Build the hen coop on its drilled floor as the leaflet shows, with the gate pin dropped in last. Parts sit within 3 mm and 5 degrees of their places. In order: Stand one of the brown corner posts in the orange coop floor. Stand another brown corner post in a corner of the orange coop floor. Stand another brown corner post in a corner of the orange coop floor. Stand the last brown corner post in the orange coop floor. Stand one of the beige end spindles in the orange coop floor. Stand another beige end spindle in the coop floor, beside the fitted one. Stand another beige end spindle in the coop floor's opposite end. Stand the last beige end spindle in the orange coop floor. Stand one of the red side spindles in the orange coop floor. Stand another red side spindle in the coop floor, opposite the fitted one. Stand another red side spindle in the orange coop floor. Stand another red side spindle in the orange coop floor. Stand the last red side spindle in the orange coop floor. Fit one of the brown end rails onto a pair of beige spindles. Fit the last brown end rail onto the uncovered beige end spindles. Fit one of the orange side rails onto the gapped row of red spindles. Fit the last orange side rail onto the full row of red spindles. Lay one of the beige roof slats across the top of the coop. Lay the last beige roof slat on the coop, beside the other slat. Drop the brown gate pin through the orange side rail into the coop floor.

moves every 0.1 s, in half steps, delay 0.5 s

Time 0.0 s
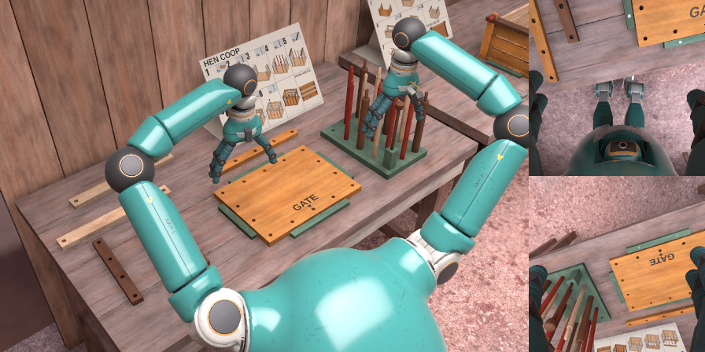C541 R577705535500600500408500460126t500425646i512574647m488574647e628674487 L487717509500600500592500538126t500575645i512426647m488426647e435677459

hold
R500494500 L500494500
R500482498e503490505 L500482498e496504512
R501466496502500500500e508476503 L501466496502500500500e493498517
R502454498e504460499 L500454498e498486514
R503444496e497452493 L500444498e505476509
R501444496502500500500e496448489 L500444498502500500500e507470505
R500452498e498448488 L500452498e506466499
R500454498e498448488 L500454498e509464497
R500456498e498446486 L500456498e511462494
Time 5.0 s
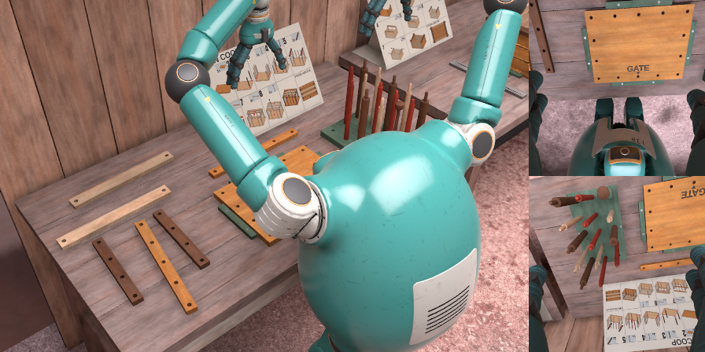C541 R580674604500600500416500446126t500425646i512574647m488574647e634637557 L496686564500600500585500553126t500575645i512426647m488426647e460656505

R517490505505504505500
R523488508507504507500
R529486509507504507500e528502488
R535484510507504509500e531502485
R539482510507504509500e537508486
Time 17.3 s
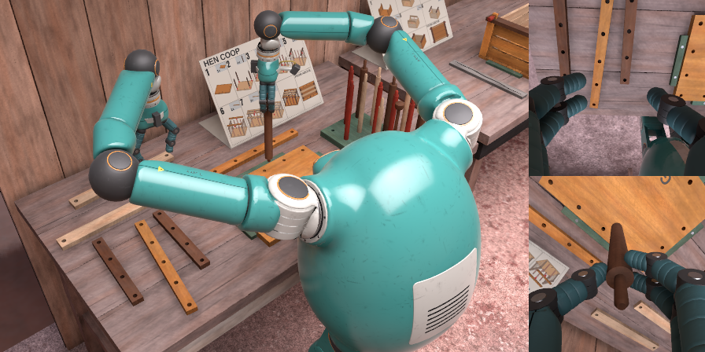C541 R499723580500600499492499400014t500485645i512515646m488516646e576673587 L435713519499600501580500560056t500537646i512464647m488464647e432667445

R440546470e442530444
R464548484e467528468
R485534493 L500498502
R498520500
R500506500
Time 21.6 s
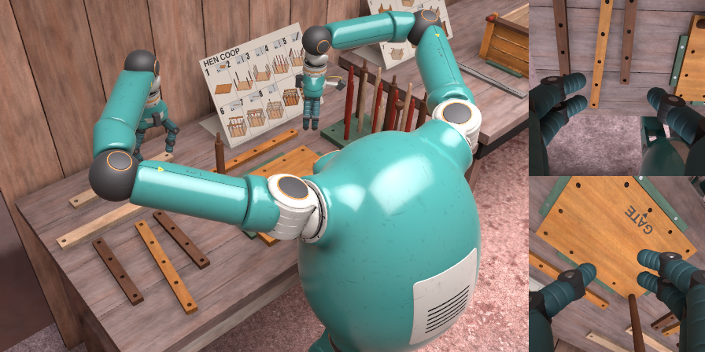C541 R533726569498600500492500400037t500472645i512526646m488527647e604672593 L435713519500600500580500560056t500537646i512464647m488464647e432667445

R597486549
R597484549500500498500
R597482551
R597482551
R597484551
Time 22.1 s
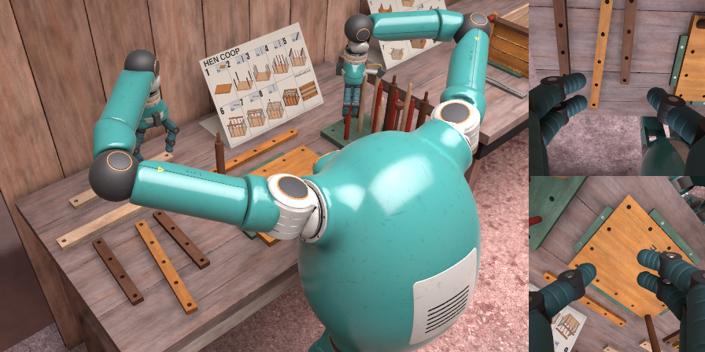C541 R560724582499600500492500400037t500472645i512526646m488527647e635672588 L435713519500600501580500560056t500537646i512464647m488464647e432667445

R597488551
R597496553
R595512550
R589530547
R572554540
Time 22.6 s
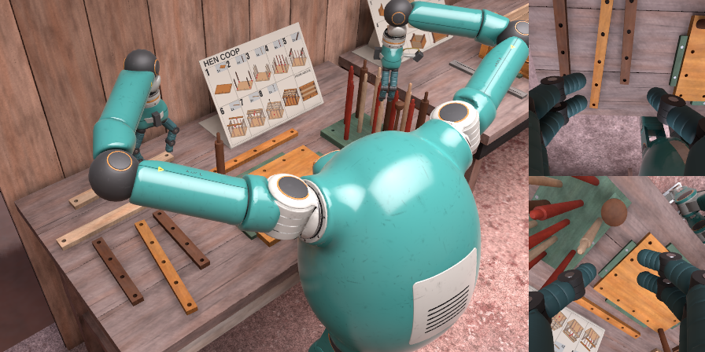C541 R586720595499600500492500400037t500472645i512526646m488527647e658671574 L435713519500600501580500560056t500537646i512464647m488464647e432667445

R554574529502500498500
R532580517
R511574506
R502558502
R500540500
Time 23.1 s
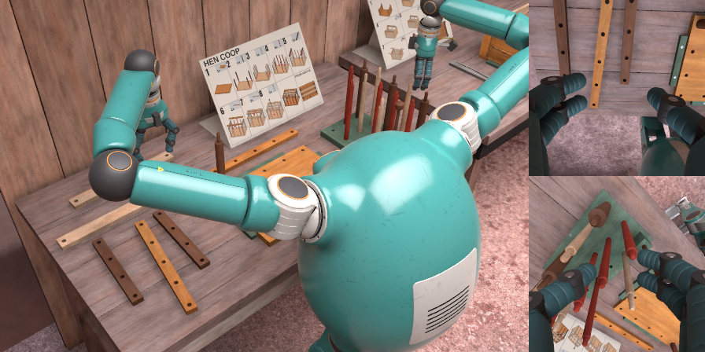C541 R611721609499600499492499400037t500472645i512526646m488527647e669670561 L435713519500600501580500560056t500537646i512464647m488464647e432667445

R500520500
hold
hold
hold
hold
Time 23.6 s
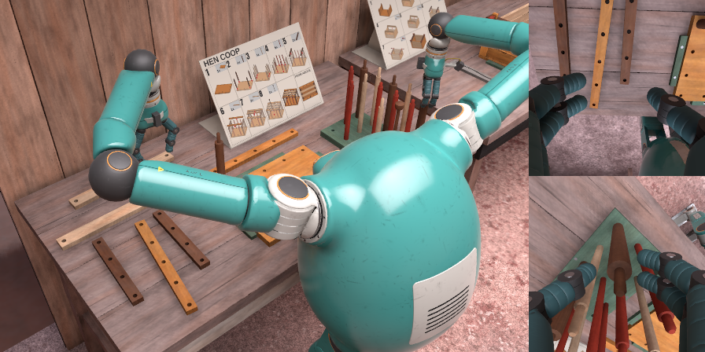C541 R619740613500600500492500400037t500472645i512526646m488527647e671671560 L435713519500600501580500560056t500537646i512464647m488464647e432667445

Rt500504500i500496500m500496500
R498498500t500505500i500495500m500495500
Rt500505500m500495500
Rt500505500i500495500m500495500
Rt500505500i500495500m500495500
Rt500505500m500495500
Rt500505500i500495500m500495500
Rt500505500i500495500m500495500
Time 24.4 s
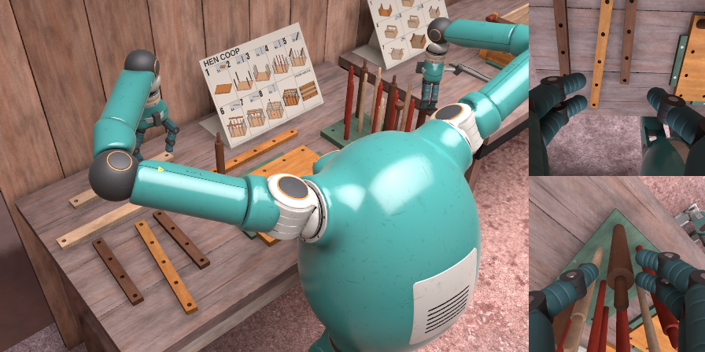C541 R619743613500600500492500400032t500475645i512524646m488524647e671671560 L435713519500600501580500560056t500537646i512464647m488464647e432667445

Rt500499500m500499500
R500496500t500503499i500499500m500497499
R500484500t500509496i500495498m500493497
R500464498t500515494i500492496m500490496
R499438494i500491496m500490496
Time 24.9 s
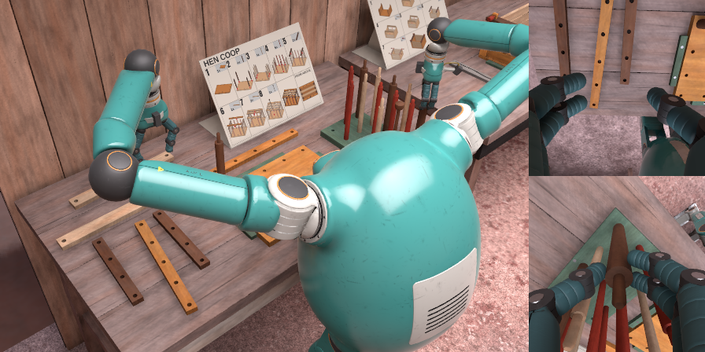C541 R619743613499600500492500400017t500483646i512516647m488517647e671671560 L435713519500600501580500560056t500537646i512464647m488464647e432667445

R500420486i500492497
R500412464t500510496i500494498m500491497
R498416441498500500500e517494468
R488428423e517498468
R475444417t500512495i500492497m500489496e514498474
R453460419t500513495i500491497m500488496e503498496
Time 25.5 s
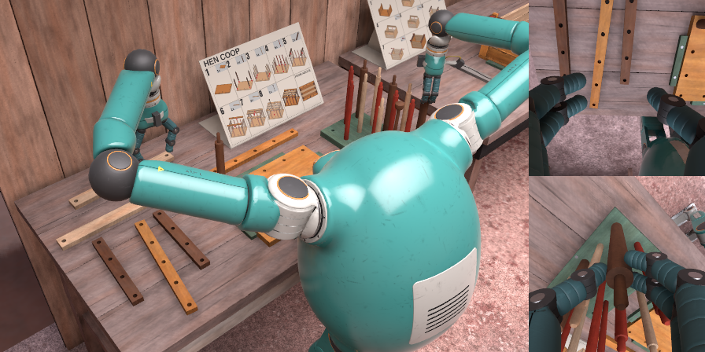C541 R619735612500600500492500400014t500484645i512514646m488516647e671670559 L435713519500600501580500560056t500537646i512464647m488464647e432667445

R432468424t500514494e488500524
R416478431
R407482438m500487495
R402486443
R401488447
